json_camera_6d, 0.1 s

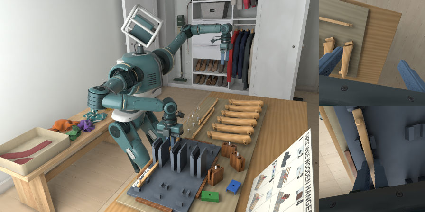R 54 191 1157, 6 92 39, 88 13 -45, 11. L 441 -307 1669, 6 92 40, 47 -37 80, 110. Base. Camera 678, -6 -92 -40
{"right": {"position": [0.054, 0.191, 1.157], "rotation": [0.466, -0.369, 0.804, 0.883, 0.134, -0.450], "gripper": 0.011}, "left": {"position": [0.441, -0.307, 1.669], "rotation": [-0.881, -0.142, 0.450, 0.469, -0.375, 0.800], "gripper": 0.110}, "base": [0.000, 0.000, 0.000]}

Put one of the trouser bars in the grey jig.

{"right": {"position": [0.054, 0.192, 1.158], "rotation": [0.467, -0.368, 0.804, 0.883, 0.134, -0.451], "gripper": 0.026}, "left": {"position": [0.441, -0.307, 1.669], "rotation": [-0.882, -0.142, 0.450, 0.469, -0.374, 0.800], "gripper": 0.110}, "base": [0.000, 0.000, 0.000]}
